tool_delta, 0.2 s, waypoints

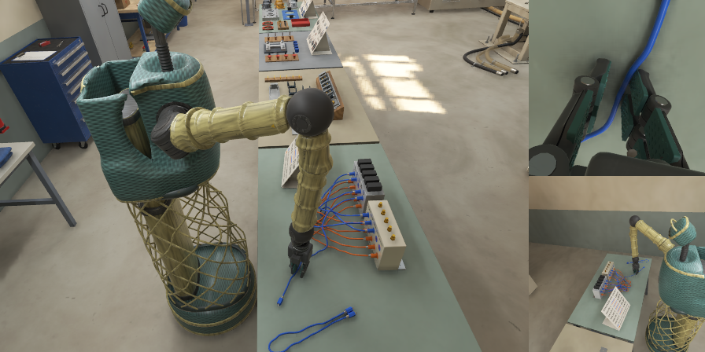R 83 1120 751, -1 100 1, -89 -2 45, 24. Base. Camera 1141, -3 65 76, 100 5 0

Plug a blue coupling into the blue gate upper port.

R526499500500500504500 B500500500
